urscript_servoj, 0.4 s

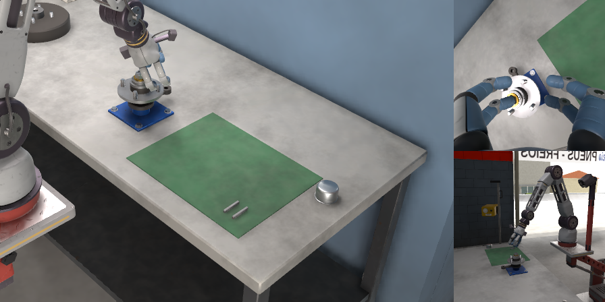R joints -9 18 132 0 1 133, 767 78 156, 49 7 -87, -47 -82 -33, 50, tips 18 -33 132, 18 33 132, -18 33 132, -18 -33 132. Torso joints 460. Base. Camera -210 -1051 1049, 59 53 -61, 70 -72 5
servoj([-0.1523, 0.3061, 2.3049, -0.0043, 0.0133, 2.3161])
rq_move(154)
set_thumb([0.018, -0.033, 0.132])
set_index([0.018, 0.033, 0.132])
set_middle([-0.018, 0.033, 0.132])
set_ring([-0.018, -0.033, 0.132])
set_torso([0.460])
set_base([0.000, 0.000, 0.0000])

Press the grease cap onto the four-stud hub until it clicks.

servoj([-0.0415, 0.3475, 2.4818, -0.0009, -0.5179, 2.2290])
rq_move(153)
set_thumb([0.018, -0.032, 0.131])
set_middle([-0.018, 0.032, 0.131])
set_ring([-0.018, -0.032, 0.131])
